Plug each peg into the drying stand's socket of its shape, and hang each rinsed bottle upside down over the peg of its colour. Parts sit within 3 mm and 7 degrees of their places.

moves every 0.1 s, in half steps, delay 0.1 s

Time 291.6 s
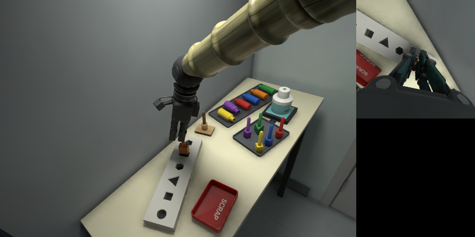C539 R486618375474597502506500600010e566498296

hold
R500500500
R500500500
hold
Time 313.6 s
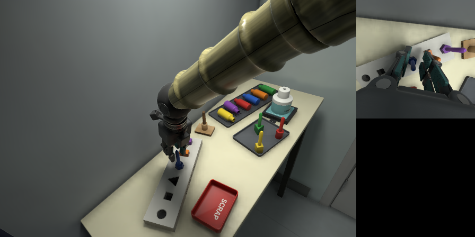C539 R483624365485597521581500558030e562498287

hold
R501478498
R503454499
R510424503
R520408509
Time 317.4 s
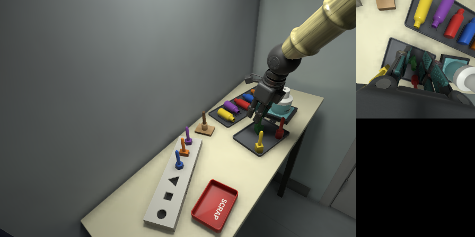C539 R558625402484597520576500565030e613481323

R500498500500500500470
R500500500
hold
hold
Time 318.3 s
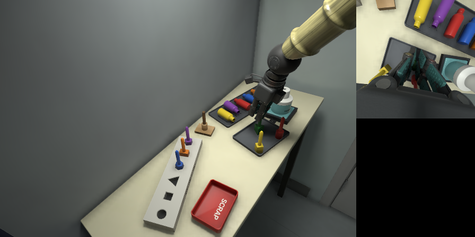C539 R558624402483597520576500565010e614481323

R440448460500486500500
R423460450500484500500
R416468446500486500500
R417472447500486500500
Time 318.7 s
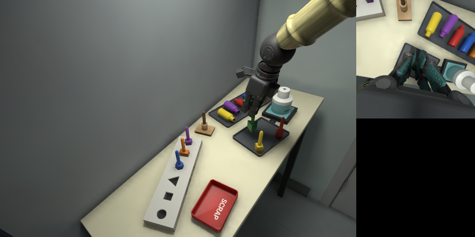C539 R547614394482597518570500571010e612476316

R414472445499484502500
R415472443499484502500e470498468
R417472444499486502500
R416472446500486500500
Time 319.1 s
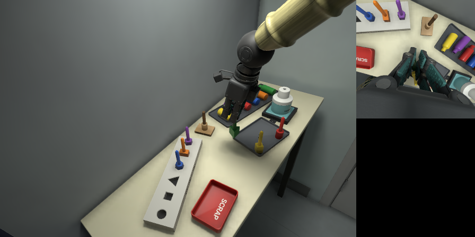C539 R528608382480597516562500579010e604475308

R416472446500484500500
R416472446499484502500
R418472445499486502500
R417472444500486500500
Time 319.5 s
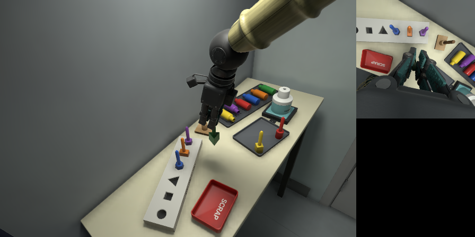C539 R510602370478597514552500585010e597476301

R416476446500484500500
R416484446499482502500
R419498448499482502500
R428524453499480502500
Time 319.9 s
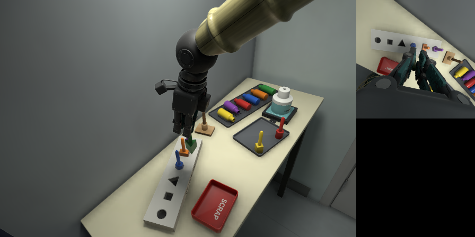C539 R491597358477597511542500591010e589478296

R440554460499480502500
R463574476499482502500
R484580488501484503500
R496562495
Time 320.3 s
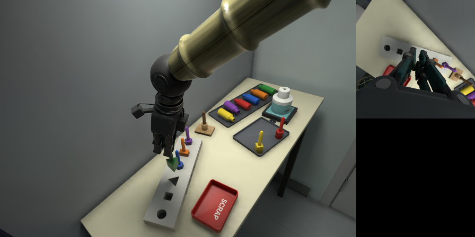C539 R478607350476597507528500596010e581486299

R499540497500498500500
R501520498
R500508500
R502502501
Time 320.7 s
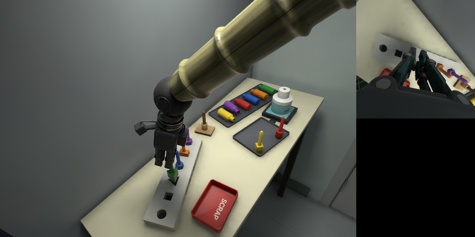C539 R477617349475597506524500597010e578490303

hold
hold
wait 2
R499504497
R499510497500498500500
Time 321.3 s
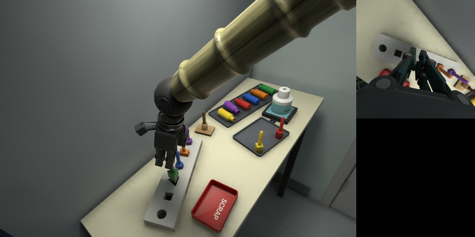C539 R477618349475597506524500597010e578490303

R499516497
R500520500
R500526500
R501532498
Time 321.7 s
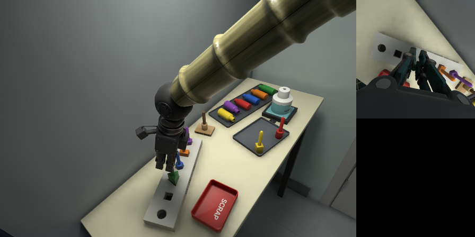C539 R477621349475597506523500597010e576492304

R501538498
R500542500
R500532500
hold
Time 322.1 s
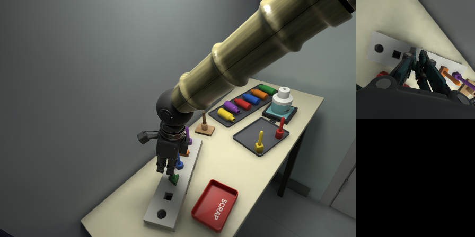C539 R477625349475597506523500597010e575494305

hold
R500514500
R500500500
R500496500
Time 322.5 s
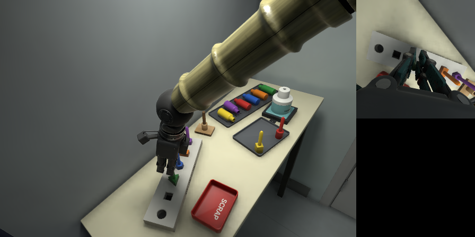C539 R477625349475597506523500597010e575494304

hold
R500498500
R500500500
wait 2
R500500500500500500520
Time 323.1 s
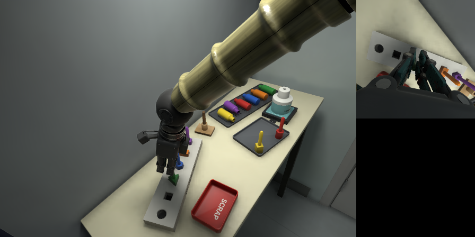C539 R477625349475597506523500597010e575494304

hold
hold
R501500498
hold
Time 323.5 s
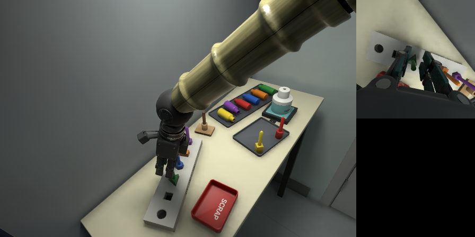C539 R477625349475597506523500597030e575494304

hold
R500500500
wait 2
R502480501
R508458502
R532438509
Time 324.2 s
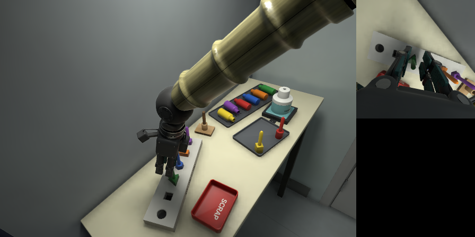C539 R477622349475597506523500597030e576493304

R556432519500498500500
R575446530500494500500
R589468534500494500500
R595486535500496500500
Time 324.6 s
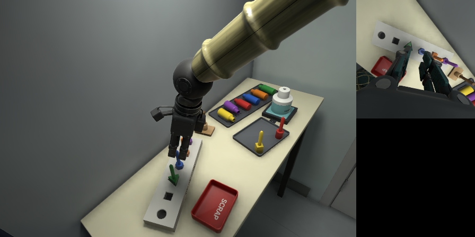C539 R491610354475597506521500598030e588483305

R599494537500494500500
R599500537498494499500
R599502537499494497500
R597500536501494498500e568482522
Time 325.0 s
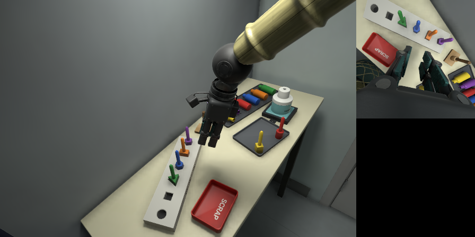C539 R513609362474596504517500599030e606477313

R595498535
R599498537501496498500
R596500538498494499500
R586502532498494499500
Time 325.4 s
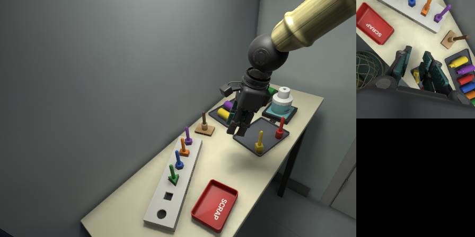C539 R535608370474596504513500599030e623474318

R573502526
R552506519501498498500
R535512511501498498500
R521524508
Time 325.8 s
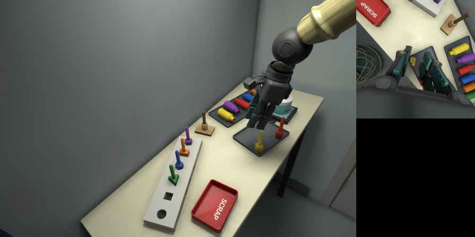C539 R549610375474596502510500599030e637474323

R507528504
R500520500
R498510499
hold
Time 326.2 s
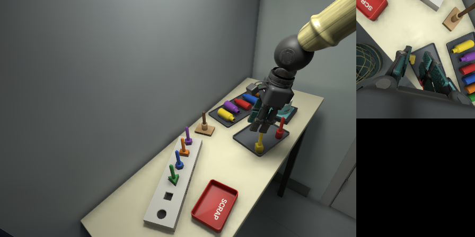C539 R551615376474597502510500600030e637476326

hold
hold
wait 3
R499518497
R500536496
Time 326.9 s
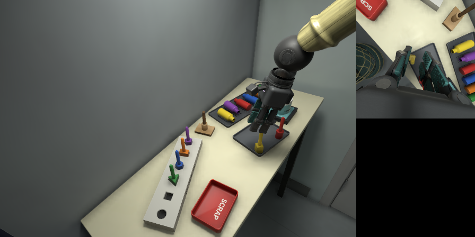C539 R551615376474597503510500599030e636476326

R499544497
R499542497
R501528498
R501514498
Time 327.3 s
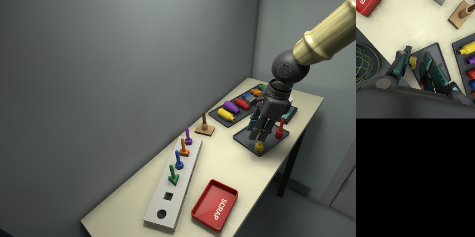C539 R551624376474597502510500600030e633479329

hold
hold
R498498499500500500470
R500500500
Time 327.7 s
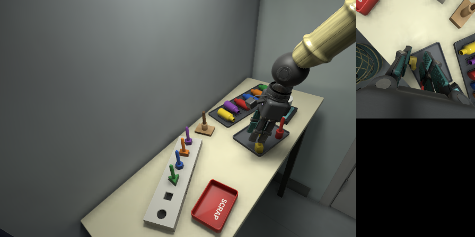C539 R551625376474597503510500600030e632480330

hold
hold
hold
hold
R499478497
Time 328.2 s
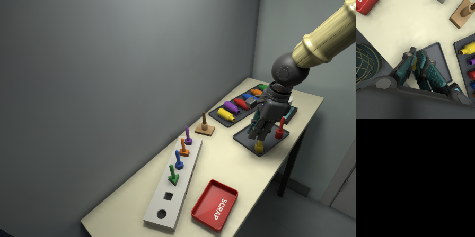C539 R551625376474597502510500600010e632480330

R491458495
R460456477500506500500
R424468460500510500500
R404482453501510498500
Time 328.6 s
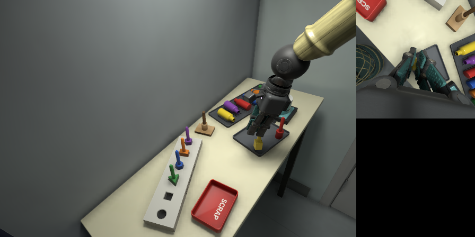C539 R547619374474596503512500599010e631477326

R402490450500510500500
R403492448499512502500
R404490451499512502500
R403492448500510500500
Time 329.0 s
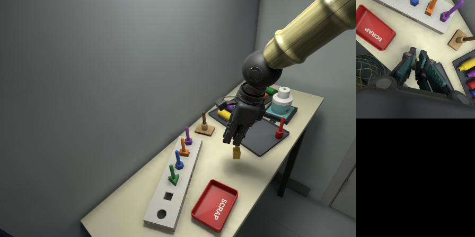C539 R526615363475597505520500598010e613476315

R402492450500510500500
R402492450502510501500
R402492450501510503500
R402490450499510502500
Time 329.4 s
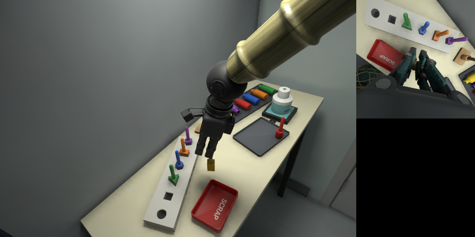C539 R504614352476597507528500596010e595478303

R407492450500510500500
R413494454500510500500
R422496459502508501500
R441502470501506503500
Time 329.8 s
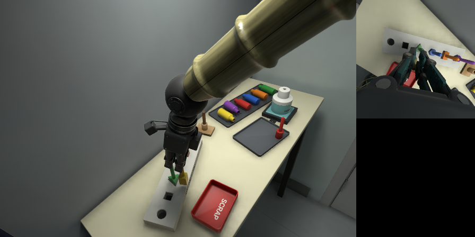C539 R483612341477597509536500593010e580483292

R459508478499506502500
R478520490
R493528496
R500522500
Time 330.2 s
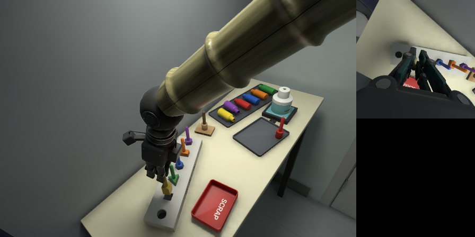C539 R473614336477597510539500592010e572487287

R502510501
hold
hold
hold
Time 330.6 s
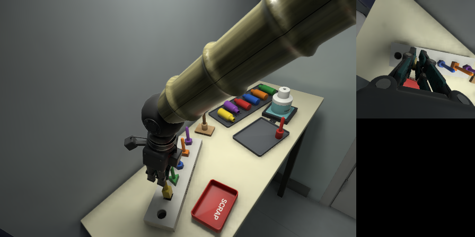C539 R473618336476597510539500592010e571489288

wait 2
R498506499500504500500
R497512501500506500500
R497516501
R500520500
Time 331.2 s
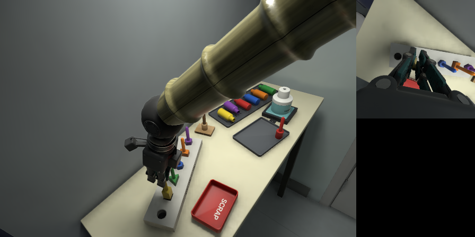C539 R473619336477597510542500591010e570489287

R500526500
R500534500
R500542500
R500542500
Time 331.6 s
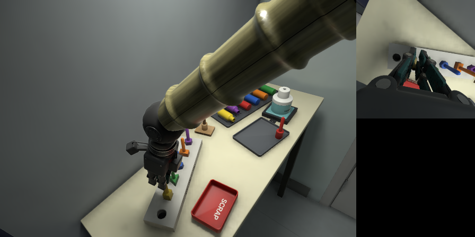C539 R473623336477597510542500591010e568491288

R501532498
hold
hold
R500516500
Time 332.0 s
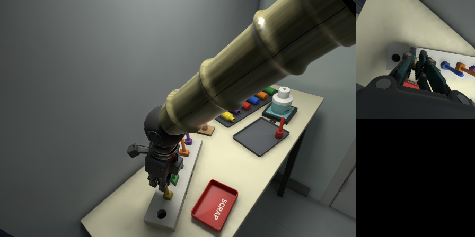C539 R473624336476596511542500591010e568492288

R500500500
R500498500
hold
hold
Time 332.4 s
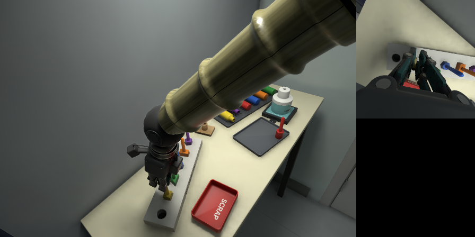C539 R473624336477597510542500591010e568492288

R500500500
hold
hold
R500502500500500500520
hold
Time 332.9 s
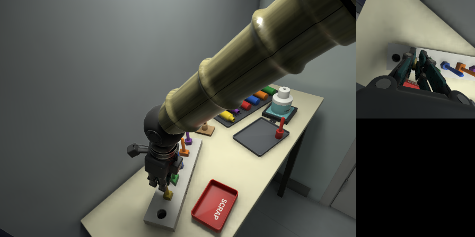C539 R473624336477597510542500591010e568492288

hold
hold
hold
hold
R500478500
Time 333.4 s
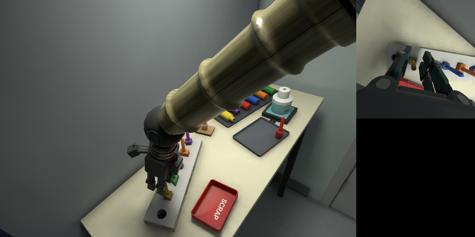C539 R473625336477597510542500591030e568492288

R505454503
R522428510e534460485
R539416521e550450490
R561428534
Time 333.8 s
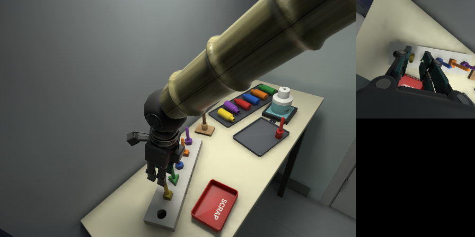C539 R476613338476597511542500591030e572487286

R580454545
R589480550500498500500
R592496552
R595502551
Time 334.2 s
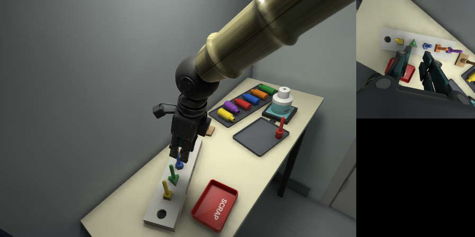C539 R494604348476596511541500591030e587477291

R593504550
R594504553
R592506552
R594504553
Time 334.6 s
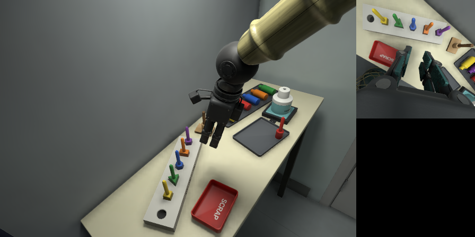C539 R515605359476596510541500591030e601472300

R595504551501498498500
R595504551
R595504551
R593506550
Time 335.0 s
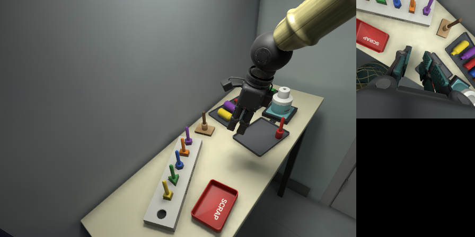C539 R536606371476596510540500592030e617470308

R592504552
R595504551
R591504551
R582504546
